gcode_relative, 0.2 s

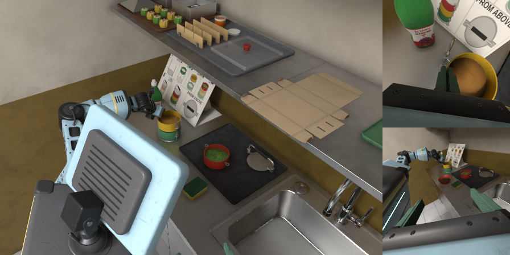R 360 -64 319, 2 95 -32, 100 -1 3, 110. L 355 793 103, 38 48 -79, 79 -61 1, 4. Base. Camera 249 -407 1037, 17 74 -65, 98 -22 0

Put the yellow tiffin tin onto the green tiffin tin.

T2 G91 G1 X0.1 Y-0.2 Z-6.6 A0.0 B0.0 C0.0 S0.3
